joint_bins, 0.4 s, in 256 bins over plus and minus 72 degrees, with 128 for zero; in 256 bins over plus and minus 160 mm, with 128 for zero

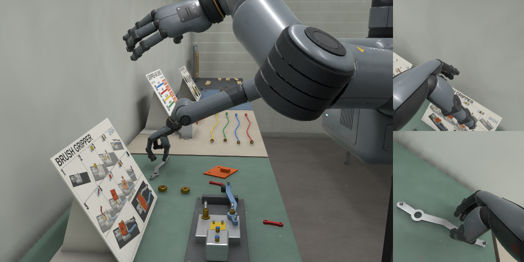R joints 29 74 -48 69 70 -33 25, 602 -599 48, -1 0 -100, 96 -28 -1, 29, tips 17 24 124, 26 70 125, 6 69 125, -13 40 66. L joints 77 57 -33 119 -127 89 -54, 540 2 500, 49 -68 -55, -80 -60 4, 96, tips 17 13 122, 29 -106 123, 6 -107 125, -18 -107 121. Torso joints 685. Base. Camera 444 855 505, 1 -97 -23, -100 -1 0

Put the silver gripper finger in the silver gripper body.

128 124 127 123 128 130 124 77 128 128 128 128 128 128 128 128 128 128 128 128 128 128 128 128 128 128 128 255 128 128 128 128 128 128 128 128 128 128 128 128 128 128 128 128
